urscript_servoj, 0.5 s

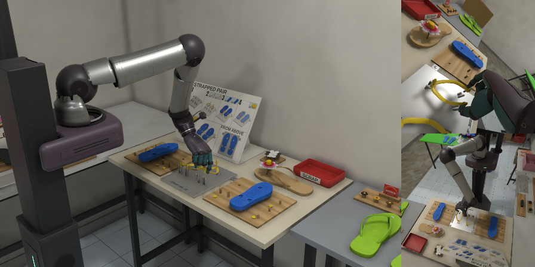R joints 21 80 39 93 86 -74 -19, 497 -42 68, -3 0 -100, -1 -100 0, 30, tips 15 15 124, 15 76 125, 7 44 64, -10 41 58, -21 41 53. Torso joints 878. Base. Camera -463 -1082 800, 63 68 -38, 73 -69 -3
servoj([0.3715, 1.3906, 0.6846, 1.6301, 1.5053, -1.2952, -0.3388])
rq_move(176)
set_thumb([0.015, 0.015, 0.124])
set_index([0.015, 0.076, 0.125])
set_middle([0.007, 0.044, 0.064])
set_ring([-0.010, 0.041, 0.058])
set_little([-0.021, 0.041, 0.053])
set_torso([0.878])
set_base([0.000, 0.000, 0.0000])

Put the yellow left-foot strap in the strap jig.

servoj([0.3704, 1.4012, 0.6789, 1.6204, 1.5001, -1.2888, -0.3397])
rq_move(215)
set_thumb([0.015, 0.024, 0.124])
set_index([0.016, 0.069, 0.125])
